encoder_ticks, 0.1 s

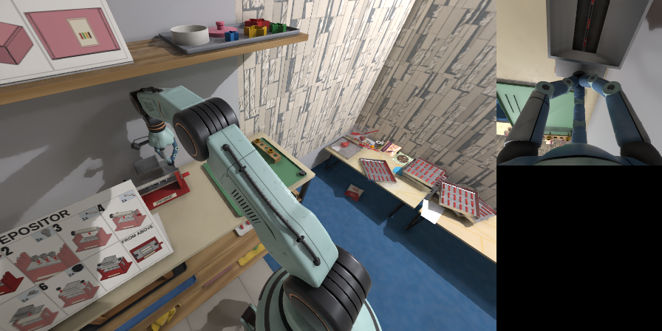R joints -1 47 53 2 73 31, 644 15 1013, 0 3 -100, 86 -51 -2, 2, tips 0 -9 147, 8 4 147, -7 5 146. Torso joints 291. Base. Camera 27 154 1543, 50 -48 -73, -69 -72 0
2041,2583,2652,2068,2881,2399,2,0,-9,147,8,4,147,-7,5,146,291,0,0,2048

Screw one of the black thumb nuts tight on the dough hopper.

2042,2590,2653,2071,2877,2732,5,0,-11,148,7,6,147,-9,5,147,290,0,0,2048
